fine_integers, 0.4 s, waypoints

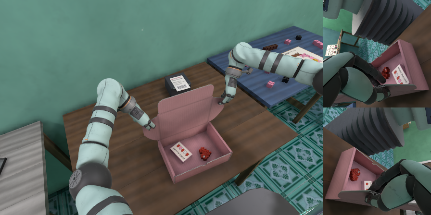R 499 -210 213, 18 27 -95, -84 54 0, 2, tips 13 28 104, 17 40 103, 4 45 106. L 516 126 214, 15 -29 -94, 89 46 0, 9, tips 13 -25 105, 18 -48 106, 4 -48 106. Base. Camera 118 209 768, 62 -23 -75, -40 -91 -5
49864,-20957,21306,-13622,24964,2244,212,1309,2798,10421,1711,3991,10331,351,4548,10593,51587,12617,21365,14766,24290,-2472,948,1310,-2546,10469,1763,-4750,10603,368,-4758,10553,0,0,0

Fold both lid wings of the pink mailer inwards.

49509,-20830,21357,-13605,24975,2249,0,1485,4808,9692,1704,3136,9971,418,3450,10090,51185,12634,21287,14768,24292,-2479,0,1395,-4226,9906,1667,-3445,10079,364,-4206,10302,-4,7,1
